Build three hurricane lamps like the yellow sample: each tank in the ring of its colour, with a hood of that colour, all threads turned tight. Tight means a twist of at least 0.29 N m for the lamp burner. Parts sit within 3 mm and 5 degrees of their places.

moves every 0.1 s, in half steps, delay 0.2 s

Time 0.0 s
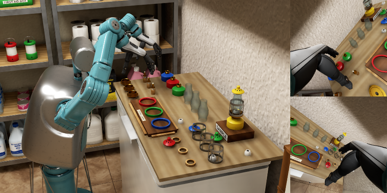C525 R487651632500600500600500505096t515488623i521606624m504606625e449647575 L497676743500600500400500495096t515512623i521394624m504394625e437663795

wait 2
R501500504502502500500
R502502508506502501500
R502502512512504500500
R504502518516506501500
R503502524521508502500e495500495
R502502530525508503500e493500493
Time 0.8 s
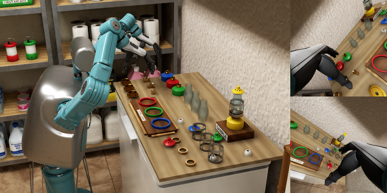C525 R488651634500600506600500503096t515488623i521606624m504606625e449647574 L497676743500600500400500495096t515512623i521394624m504394625e437663795

R502500532531510504500e494502491
R503500536536514507500e498506492
R502500540540516508500e496506491
R499498545543516512500e496506491
R497492547548518515500e496506491
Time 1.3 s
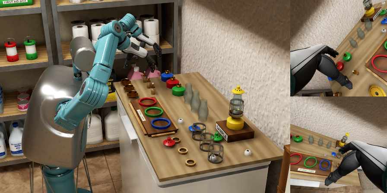C525 R488651644497595532600505493096t515488623i521606624m504606625e449648573 L497676743500600500400500495096t515512623i521394624m504394625e437663795

R498490549553520520500e496508489
R498486549558522525500e495508487
R496482550561524531500e495508487
R495478546564526534500e495510487
R496474544565526542500e495510487
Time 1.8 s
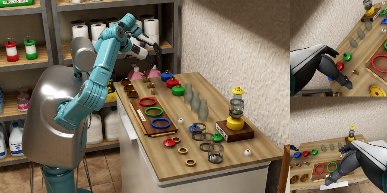C525 R487647660492564576593532483096t515488623i521606624m504606625e447649570 L497676743500600500400500495096t515512623i521394624m504394625e437663795

R498470539569526547500e493510485
R497464535570526555500e493510485
R500462529571526561500e493512485
R504462522573524569500e493512485
R507460513574522575500e493512483
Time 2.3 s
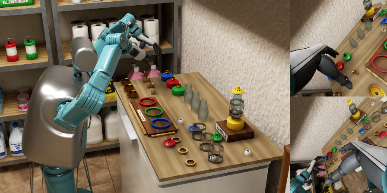C525 R487636671498505600564577498096t515488623i521606624m504606625e446652567 L497676743500600500400500495096t515512623i521394624m504394625e437663795

R511460506575522579500
R516462497576518585500
R520466490577514591500
R525468483578510595500
R524468479580506596500
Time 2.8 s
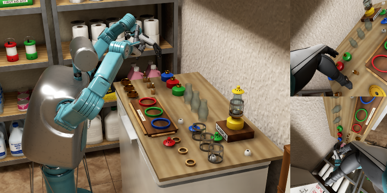C525 R490625672529454584509589545096t515488623i521606624m504606625e445654563 L497676743500600500400500495096t515512623i521394624m504394625e437663795

R526468475587500601500
R527466472594494602500
R527468474590494594500
R528476478579498580500
R531490482567506568500e501492506
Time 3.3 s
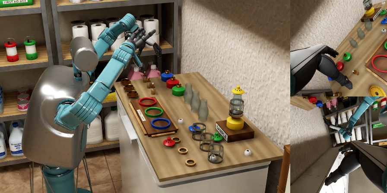C525 R499616664577454544456512589096t515488623i521606624m504606625e443657560 L497676743500600500400500495096t515512623i521394624m504394625e437663795

R535508481555512562500e506492511
R541520480544518558500e507488513
R535518481535526552500e506480519
R525510483525530544500e507474527
R515500483516534540500e508472531
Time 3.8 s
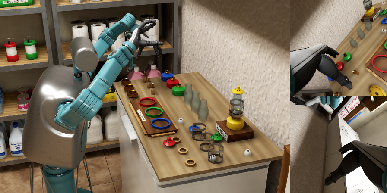C525 R509618657598491519479444580096t515488623i521606624m504606625e443654562 L497676743500600500400500495096t515512623i521394624m504394625e437663795

R506490478514534540500e509470535
R498490470521532543500e509474533
R490498461528530547500e507480525
R485514456533528553500e506486521
R481530455536528558500e505490515
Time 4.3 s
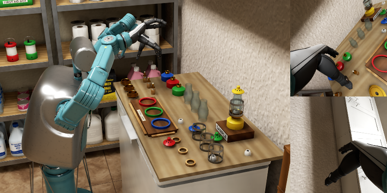C525 R512619650596528492526431567096t515488623i521606624m504606625e445648570 L497676743500600500400500495096t515512623i521394624m504394625e437663795

R480546459537526562500e507494513
R476558464535524562500e506496509
R471564469531524563500e507500507
R468562474524522560500
R467558478519520555500
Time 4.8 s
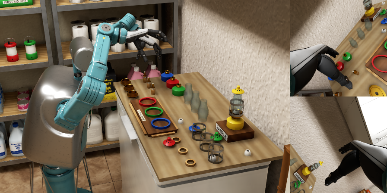C525 R505631639564576490574442535096t515488623i521606624m504606625e446646573 L497676743500600500400500495096t515512623i521394624m504394625e437663795

R466550482516518550500
R466542484513516544500
R467534486510514539500
R469526488509512533500
R473520489505510527500
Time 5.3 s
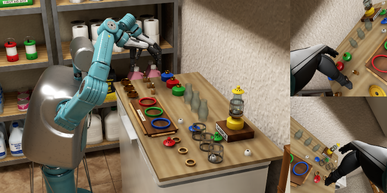C525 R493647634519598497598482512096t515488623i521606624m504606625e448646574 L497676743500600500400500495096t515512623i521394624m504394625e437663795

R480516490502508522500
R484510493501506516500
R489506496502504510500
hold
hold
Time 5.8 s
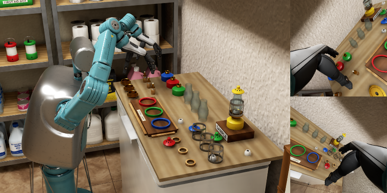C525 R488650632501600500600499506096t515488623i521606624m504606625e449646574 L497676743500600500400500495096t515512623i521394624m504394625e437663795

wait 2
R500502500 L500502500
Re502496498 Le496494503
R502502500e501492496 Le495490503
Re496488493 L500500500e493486504
Re494486491 Le491486504
Re494484491 Le491484504
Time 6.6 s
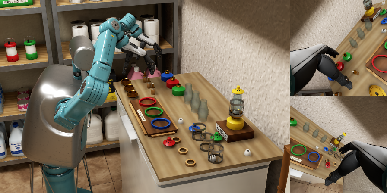C525 R487651632500600500600500505096t515488623i521606624m504606625e449646574 L498676743500600500400500495096t515512623i521394624m504394625e437662795

Re492482489 L500502500e489482504
R500502500e492480489 Le487478505
Re491478487 Le487474505
Re489476488 Le487474505
R500502500500500502500e489476488 Le487474505
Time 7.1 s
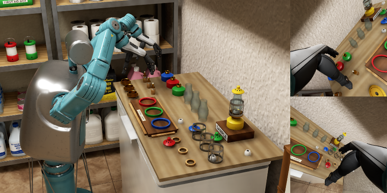C525 R487651632500600500600500505096t515488623i521606624m504606625e446640570 L498676743500600500400500495096t515512623i521394624m504394625e433656797

Re490476490 Le487474505
Re490476490 Le489474504
Re490476490 Le489474504
R500500500e490476490 Le488472502
Re492476491 Le490474502
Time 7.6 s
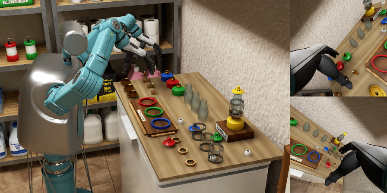C525 R487651632500600500600500505096t515488623i521606624m504606625e443634567 L498676743500600500400500495096t515512623i521394624m504394625e430649798

Re492476489 Le490474502
R500500500e490472490 Le490470502
Re488470490 Le490468502
Re490470492 Le490468500
R500500500e490472492 L500500500e490468500
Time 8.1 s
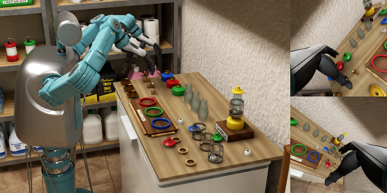C525 R487651632500600500600500505096t515488623i521606624m504606625e441627565 L498676743500600500400500495096t515512623i521394624m504394625e427641798

Re493476493 L500498500e492472500
R500498500e495480495 Le494478501
R500498500e495484497 Le496482501
Re495488497 Le496486501
Re498490498 L498498500e498490500
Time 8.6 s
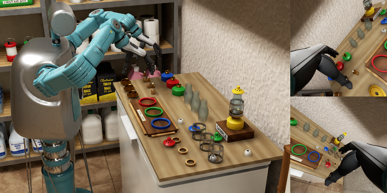C525 R487651632499600500600501505096t515488623i521606624m504606625e439621563 L498676743500600500400500495096t515512623i521394624m504394625e426634798

R500496500 Le496490501
hold
hold
R500498500
hold
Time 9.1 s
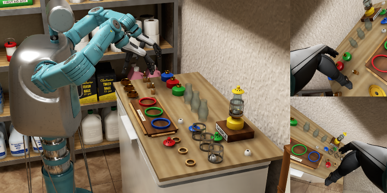C525 R487651632499600500600501505096t515488623i521606624m504606625e439620563 L497676743500600500400500495096t515512623i521394624m504394625e425633798

hold
hold
B501499502
B508494512
L502500500 B521485529
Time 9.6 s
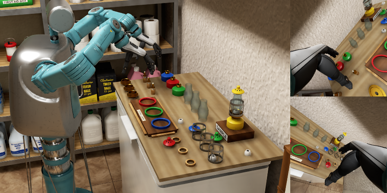C525 R487651632500600500600500505096t515488623i521606624m504606625e439620563 L497676743500600500400500495096t515512623i521394624m504394625e425633798

R506502499500500500500 B533476545
B540472555
R504502497 B540472555
B534476548
B523483533
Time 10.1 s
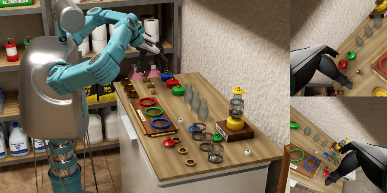C525 R508651639500600500598500520096t515488623i521606624m504606625e474620565 L502676751500600500402500480096t515512623i521394624m504394625e422633794

B510493514
hold
hold
hold
hold
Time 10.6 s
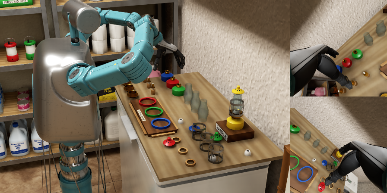C525 R519651645500600500596500527096t515488623i521606624m504606625e487620567 L504676756500600500404500472096t515512623i521394624m504394625e421632793

hold
hold
hold
hold
L512518520500502500500
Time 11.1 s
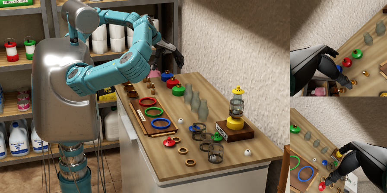C525 R518651645500600500596500527096t515488623i521606624m504606625e487620567 L504676756500600500404500472096t515512623i521394624m504394625e421633793

L523536544
L532554567500504500500
L540562578500506500500
L543568583500506500500
L543568583500504500500
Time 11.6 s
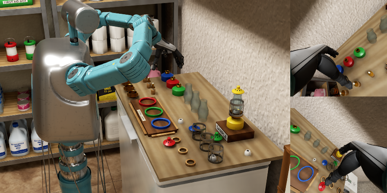C525 R519651645500600500596500527096t515488623i521606624m504606625e487620567 L509684766500600500403500475096t515512623i521394624m504394625e421638794

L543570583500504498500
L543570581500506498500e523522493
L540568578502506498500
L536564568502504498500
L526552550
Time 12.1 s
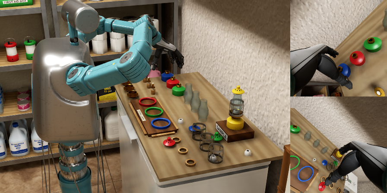C525 R519650645500600500596500527096t515488623i521606624m504606625e487619567 L520702787499600499402499480096t515512623i521394624m504394625e426645793

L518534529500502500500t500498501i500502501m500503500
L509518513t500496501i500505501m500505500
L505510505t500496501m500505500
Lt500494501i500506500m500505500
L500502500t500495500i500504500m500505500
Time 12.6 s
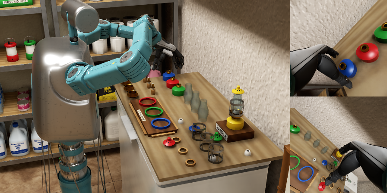C525 R519651645500600500596500527096t515488623i521606624m504606625e487619567 L525712797499600499402499482096t515510624i521397625m504396625e431650792

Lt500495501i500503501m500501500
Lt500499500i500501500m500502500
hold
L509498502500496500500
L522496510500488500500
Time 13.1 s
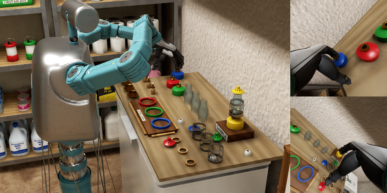C525 R519651645500600500596500527096t515488623i521606624m504606625e487619567 L525713797500600500402499482086t516503625i521404626m504402625e431650792

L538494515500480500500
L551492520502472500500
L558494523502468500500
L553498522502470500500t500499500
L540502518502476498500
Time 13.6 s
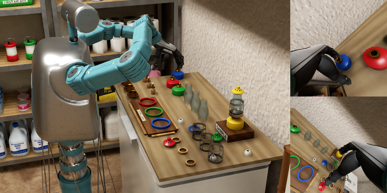C525 R519651645500600500596500527096t515488623i521606624m504606625e487619567 L534711801500600500406499466086t516504625i521404625m504403625e442650785

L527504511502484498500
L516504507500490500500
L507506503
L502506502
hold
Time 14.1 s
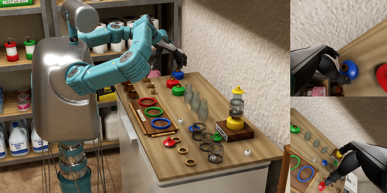C525 R519651645500600500596500527096t515488623i521606624m504606625e487619567 L542712804500600500413499451085t516503625i521404625m504403625e450653778

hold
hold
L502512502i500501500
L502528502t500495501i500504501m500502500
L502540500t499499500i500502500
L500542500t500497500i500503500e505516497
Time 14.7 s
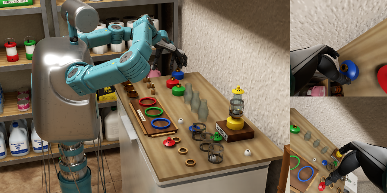C525 R519651645500600500596500527096t515488623i521606624m504606625e487619567 L542714804500600500413500451084t516503625i521404625m504403625e451655777

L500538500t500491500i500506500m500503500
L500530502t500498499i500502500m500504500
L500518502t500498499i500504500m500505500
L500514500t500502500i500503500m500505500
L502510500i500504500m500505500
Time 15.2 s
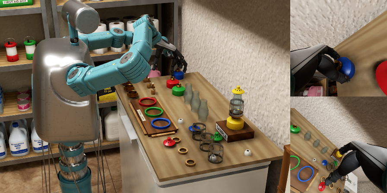C525 R519650645500600500596500527096t515488623i521606624m504606625e487620567 L542723804500600500413500451075t515498624i521410626m504407625e453659776

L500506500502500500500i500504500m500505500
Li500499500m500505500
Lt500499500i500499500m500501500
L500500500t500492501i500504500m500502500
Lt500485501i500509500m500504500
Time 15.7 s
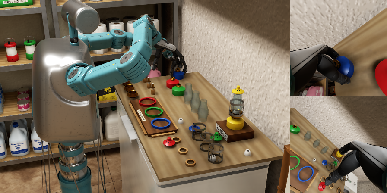C525 R519651645500600500596500527096t515488623i521606624m504606625e487620567 L542725804500600501413500451071t515499625i521413626m504413625e453659776

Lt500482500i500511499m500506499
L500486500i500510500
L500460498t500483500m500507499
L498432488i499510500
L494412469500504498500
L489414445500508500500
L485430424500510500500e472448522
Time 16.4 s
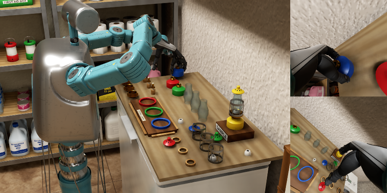C525 R519651645500600500596500527096t515488623i521606624m504606625e487620567 L542718804500600501413500451069t515498625i521414626m504413625e451655778

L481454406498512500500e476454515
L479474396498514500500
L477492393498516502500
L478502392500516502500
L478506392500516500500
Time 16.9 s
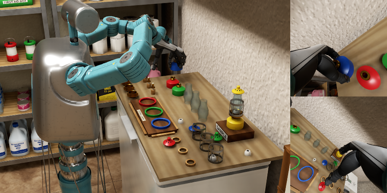C525 R519651645500600500596500527096t515488623i521606624m504606625e487620567 L538702780501600501408501461069t515498625i521414626m504413625e443642784

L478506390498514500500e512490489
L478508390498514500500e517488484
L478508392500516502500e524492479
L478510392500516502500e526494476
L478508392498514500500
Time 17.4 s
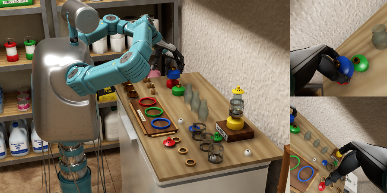C525 R519651645500600500596500527096t515488623i521606624m504606625e487620567 L533704755501600500404501472069t515498625i521414626m504413625e445640782

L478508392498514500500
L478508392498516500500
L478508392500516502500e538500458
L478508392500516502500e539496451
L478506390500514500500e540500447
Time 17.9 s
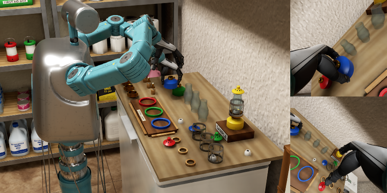C525 R519651645500600500596500527096t515488623i521606624m504606625e487620567 L527706726500600500401500486069t515498625i521414626m504413625e453640775

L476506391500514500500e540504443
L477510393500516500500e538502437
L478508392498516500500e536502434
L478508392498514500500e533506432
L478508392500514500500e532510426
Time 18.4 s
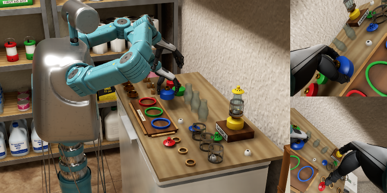C525 R519651645500600500596500527096t515488623i521606624m504606625e487620567 L521708698500600501400500499069t515498625i521414626m504413625e464640760

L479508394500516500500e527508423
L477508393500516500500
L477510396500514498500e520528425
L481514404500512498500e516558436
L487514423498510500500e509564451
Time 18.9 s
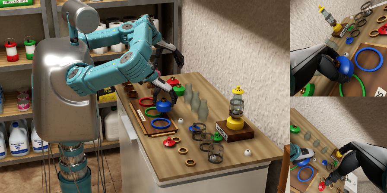C525 R519651645500600500596500527096t515488623i521606624m504606625e487620567 L515711667500600501401500514069t515498625i521414626m504413625e472644737

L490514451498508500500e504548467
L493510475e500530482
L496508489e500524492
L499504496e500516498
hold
